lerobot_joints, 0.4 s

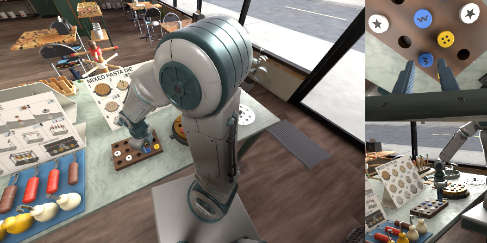R joints -35 9 1 133 0 39 -18, 337 201 65, -1 0 -100, 80 -59 0, 34. Torso joints 441. Camera -3 127 627, 61 -19 -77, -30 -95 0
{"j1.pos": -35.2, "j2.pos": 9.0, "j3.pos": 0.7, "j4.pos": 132.7, "j5.pos": 0.1, "j6.pos": 38.6, "j7.pos": -17.7, "grip.pos": 31, "t1.pos": 440.7}

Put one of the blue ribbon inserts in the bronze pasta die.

{"j1.pos": -35.1, "j2.pos": 9.4, "j3.pos": 0.8, "j4.pos": 132.9, "j5.pos": 0.3, "j6.pos": 37.8, "j7.pos": -18.0, "grip.pos": 31, "t1.pos": 440.7}
